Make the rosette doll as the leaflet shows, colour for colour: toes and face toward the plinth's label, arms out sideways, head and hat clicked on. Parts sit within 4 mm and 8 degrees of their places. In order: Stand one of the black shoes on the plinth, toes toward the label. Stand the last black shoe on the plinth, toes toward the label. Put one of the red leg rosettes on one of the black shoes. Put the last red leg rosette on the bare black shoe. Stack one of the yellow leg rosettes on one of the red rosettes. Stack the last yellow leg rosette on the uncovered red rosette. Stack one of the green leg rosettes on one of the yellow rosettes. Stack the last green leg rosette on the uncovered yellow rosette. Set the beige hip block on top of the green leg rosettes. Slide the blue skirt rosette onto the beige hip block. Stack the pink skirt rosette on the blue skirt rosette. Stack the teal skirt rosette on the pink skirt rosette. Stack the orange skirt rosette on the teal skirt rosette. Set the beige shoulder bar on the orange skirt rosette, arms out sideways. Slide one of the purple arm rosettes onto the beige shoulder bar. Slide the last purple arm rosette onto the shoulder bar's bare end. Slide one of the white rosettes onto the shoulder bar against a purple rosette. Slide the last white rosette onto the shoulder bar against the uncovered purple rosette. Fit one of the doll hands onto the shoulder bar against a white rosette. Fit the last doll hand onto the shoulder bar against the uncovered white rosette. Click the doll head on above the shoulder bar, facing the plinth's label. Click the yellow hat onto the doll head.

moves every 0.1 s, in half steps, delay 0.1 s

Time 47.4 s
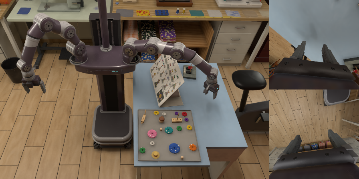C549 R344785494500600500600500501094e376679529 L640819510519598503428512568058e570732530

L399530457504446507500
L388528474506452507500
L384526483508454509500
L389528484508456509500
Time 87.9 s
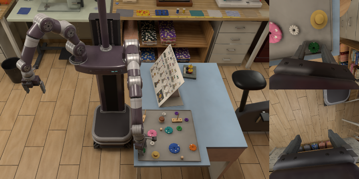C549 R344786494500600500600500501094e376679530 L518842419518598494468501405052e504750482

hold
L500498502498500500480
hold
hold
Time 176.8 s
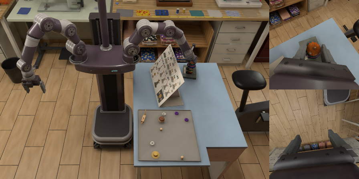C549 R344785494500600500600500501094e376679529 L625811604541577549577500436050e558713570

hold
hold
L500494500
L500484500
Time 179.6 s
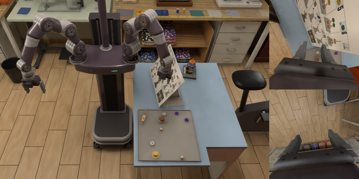C549 R344785494500600500600500501094e376679530 L551794518507598520593501463046e523678536

L438570427496494501500
L438570427496494501500
L438572427496494501500
L438572427496494501500
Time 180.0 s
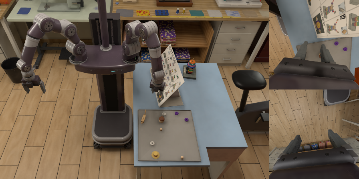C549 R344785494500600500600500501094e376679530 L540806504506598520594501467046e522688520

L438572429496494501500
L441570431498494500500
L441568432498494500500
L449556441
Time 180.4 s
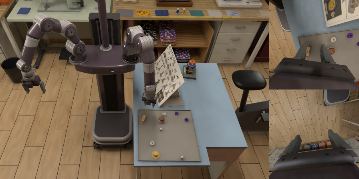C549 R344786493500600500600500501094e376679530 L527822488506598521596500471046e516701505

L457542452496498501500
L468528466496498501500
L481514479
L492506489
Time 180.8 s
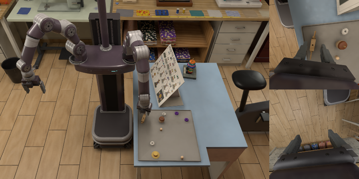C549 R344786494500600500600500501094e376679530 L521827481506598520596500472046e512708499

hold
L500500502
hold
hold
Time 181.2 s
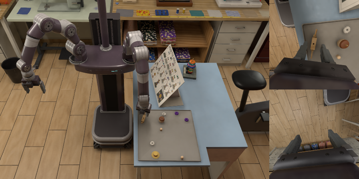C549 R344786494500600500600500501094e376679530 L521828481506598519596500472046e512708499

hold
hold
L502500502
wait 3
L500508502500500500489
L500520502500500500486
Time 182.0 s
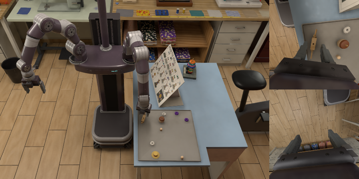C549 R344786494500600500600500501094e376679530 L521828481506598519596500472040e512709498

L500538502
L500550502
L500550502
L500538502
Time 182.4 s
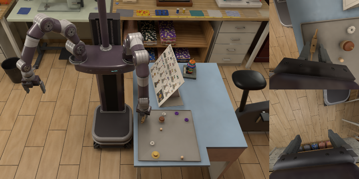C549 R344786494500600500600500501094e376679530 L521837481506598520596500472032e513717495

L501524504
L500512502
L500506502
hold
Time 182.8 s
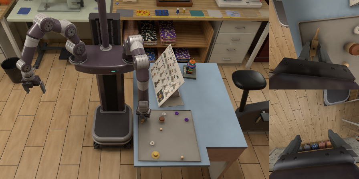C549 R344785494500600500600500501094e376679530 L521841481506598520596500472032e513720494

hold
L502498502500500500481
hold
L500498502
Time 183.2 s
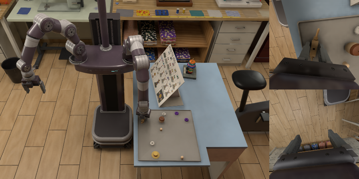C549 R344786494500600500600500501094e376679530 L521842481506598520596500472020e513720494

hold
L500496502
L500486502
L503472504500500500490
L513450512
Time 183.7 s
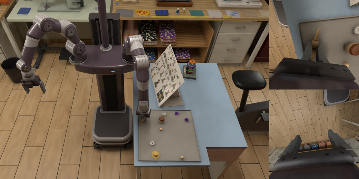C549 R344786494500600500600500501094e376679530 L521840481506598519596500472020e513718495

L527430523498498500500
L543418538
L553418550500500498500
L560422555500500498500
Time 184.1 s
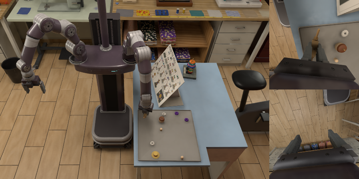C549 R344786494500600500600500501094e376679530 L529824488506598517596499472019e517703504

L565424556500498498500
L567424558
L565424558500498498500
L565424558
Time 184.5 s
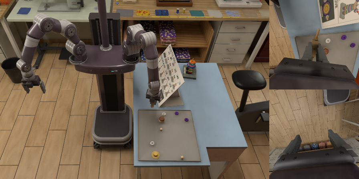C549 R344785494500600500600500501094e376679529 L540810498506599516596499473019e523690518

L565426558
L567426560500498500500
L565426560500498498500
L567424560
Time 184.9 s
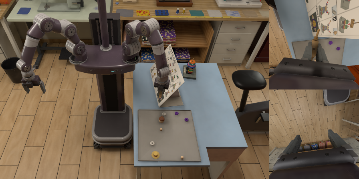C549 R344785494500600500600500501094e376679529 L554795510506599514597498474019e525680533

L565424558500500498500
L565426558500498498500
L567428560
L570430563501498496500
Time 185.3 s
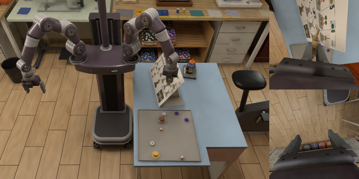C549 R344785494500600500600500501094e376679529 L567780521507599513597497475019e523674544

L571434565499498494500
L571440569500498492500
L574450571502498489500
L576470580501496485500
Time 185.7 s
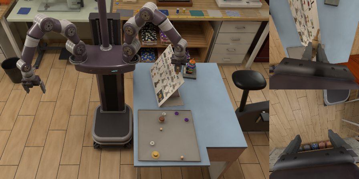C549 R344785494500600500600500501094e376679529 L581767535510599512597493476019e523671551

L573492587503496483500
L566514593503496487500
L558528594505496495500
L551538598504496501500
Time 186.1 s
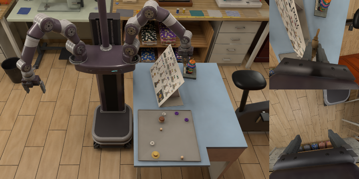C549 R344785494500600500600500501094e376679529 L595767552518598513597485479019e530673556

L546542597505496505500
L544546597506498507500
L543548597506498509500
L542550594506498509500
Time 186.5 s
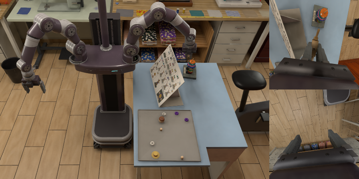C549 R344785494500600500600500501094e376679529 L604776572513598515598490481019e542680563

L541552592506496509500
L539556588504496507500
L537558580504498507500
L531556563
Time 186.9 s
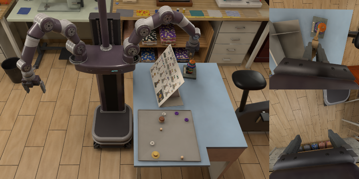C549 R344785494500600500600500501094e376679529 L613788592504598518599499483019e555692572

L526550546504500501500
L516538527
L507524513
L501512506500500500500
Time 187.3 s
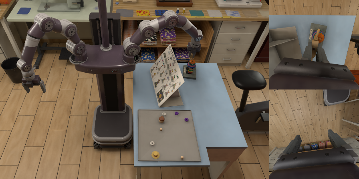C549 R344785494500600500600500501094e376679529 L617796599503598519599500483019e561700575

hold
hold
hold
hold
hold
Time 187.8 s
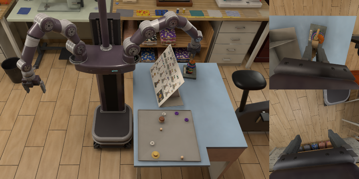C549 R344785494500600500600500501094e376679529 L617797599503598519599500483019e561700576

L497498496
hold
hold
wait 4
L506502507
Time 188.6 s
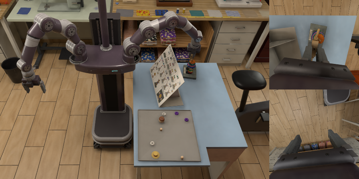C549 R344785494500600500600500501094e376679529 L617797599503598519599500483019e561700575

L515504513
L524506518500498500500
L529506521
L522506518
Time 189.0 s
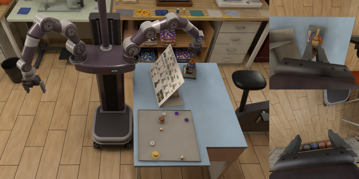C549 R344785494500600500600500501094e376679529 L623799603502598519599501484019e564705577

L515504511
L505506503
L500510500
L498512500
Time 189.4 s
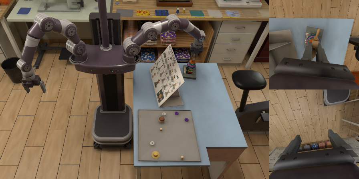C549 R344785494500600500600500501094e376679529 L624801603503598519599500484019e565707578

L498514500
L498524500
L498534500
L498534498
